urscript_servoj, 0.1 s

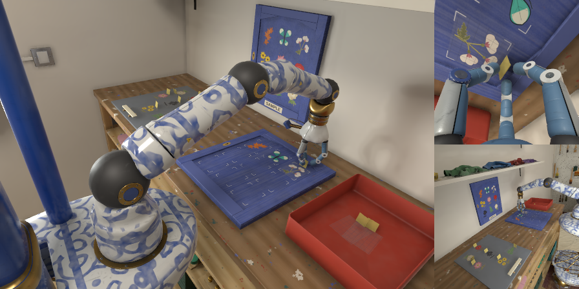R joints -2 60 -1 51 2 69 0, 685 19 43, 0 2 -100, 100 1 0, 24, tips 0 -20 147, 17 10 147, -17 10 147. Torso joints 494. Base. Camera -36 -451 593, 49 69 -53, 82 -56 3
servoj([-0.0320, 1.0505, -0.0203, 0.8867, 0.0369, 1.2075, -0.0048])
rq_move(212)
set_thumb([0.000, -0.020, 0.147])
set_index([0.017, 0.010, 0.147])
set_middle([-0.017, 0.010, 0.147])
set_torso([0.494])
set_base([0.000, 0.000, 0.0000])

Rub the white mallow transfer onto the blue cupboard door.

servoj([-0.0329, 1.0510, -0.0202, 0.9108, 0.0369, 1.1804, -0.0047])
rq_move(211)
set_middle([-0.018, 0.010, 0.147])
set_base([0.000, 0.000, 0.0001])
